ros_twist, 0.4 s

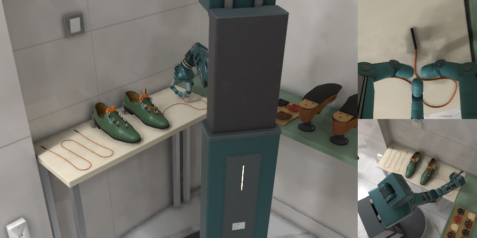R 581 55 24, -1 0 -100, -32 -95 1, 13, tips 0 -15 137, 13 7 137, -13 8 137. Base. Camera -1230 386 934, 86 -14 -49, -17 -99 -1

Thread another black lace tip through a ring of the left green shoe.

twist: {linear: {x: 0.054, y: 0.012, z: -0.006}, angular: {x: -0.01, y: -0.04, z: 0.34}}
gripper: {position: 0.013}
thumb: {thumb_x: 0.000, thumb_y: 0.000, thumb_z: 0.000}
index: {index_x: 0.000, index_y: 0.000, index_z: 0.000}
middle: {middle_x: 0.000, middle_y: 0.000, middle_z: 0.000}
cmd_vel: {linear: {x: 0.000, y: 0.000}, angular: {z: 0.000}}
